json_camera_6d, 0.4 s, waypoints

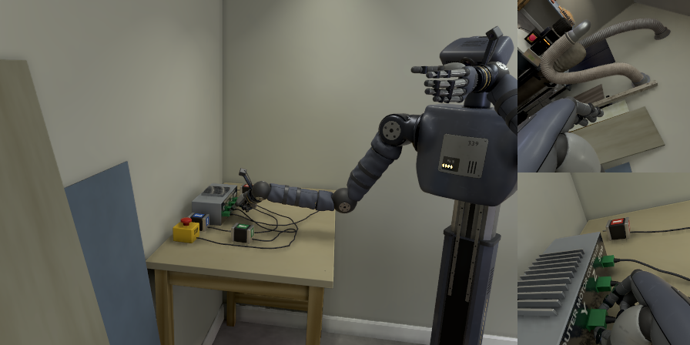R -110 147 1776, -75 56 36, 32 -17 93, 7, tips 10 32 123, 15 64 125, 7 45 63, -10 42 56, -22 42 51. L 362 -217 936, -100 -6 5, 7 -37 93, 96, tips 15 12 123, 21 -106 124, 4 -106 125, -13 -107 122, -28 -104 102. Base. Camera 614, 2 -97 -24
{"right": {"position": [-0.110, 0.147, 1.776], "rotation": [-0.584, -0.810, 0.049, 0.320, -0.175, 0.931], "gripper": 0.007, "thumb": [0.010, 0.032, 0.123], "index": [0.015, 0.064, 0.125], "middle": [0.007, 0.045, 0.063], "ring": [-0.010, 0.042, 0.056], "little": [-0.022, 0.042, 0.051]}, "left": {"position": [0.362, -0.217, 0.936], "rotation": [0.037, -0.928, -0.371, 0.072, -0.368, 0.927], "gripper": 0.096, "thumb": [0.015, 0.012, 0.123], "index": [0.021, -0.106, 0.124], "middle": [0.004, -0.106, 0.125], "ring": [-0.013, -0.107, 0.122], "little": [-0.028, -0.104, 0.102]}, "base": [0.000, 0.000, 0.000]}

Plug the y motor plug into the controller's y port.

{"right": {"position": [-0.108, 0.147, 1.777], "rotation": [-0.584, -0.810, 0.048, 0.317, -0.174, 0.932], "gripper": 0.008, "thumb": [0.010, 0.031, 0.123], "index": [0.015, 0.065, 0.126], "middle": [0.006, 0.045, 0.063], "ring": [-0.010, 0.043, 0.056], "little": [-0.021, 0.041, 0.051]}, "left": {"position": [0.358, -0.216, 0.936], "rotation": [0.033, -0.928, -0.370, 0.072, -0.367, 0.927], "gripper": 0.096, "thumb": [0.015, 0.012, 0.123], "index": [0.021, -0.106, 0.124], "middle": [0.004, -0.106, 0.125], "ring": [-0.013, -0.107, 0.122], "little": [-0.028, -0.104, 0.102]}, "base": [0.000, 0.000, 0.001]}
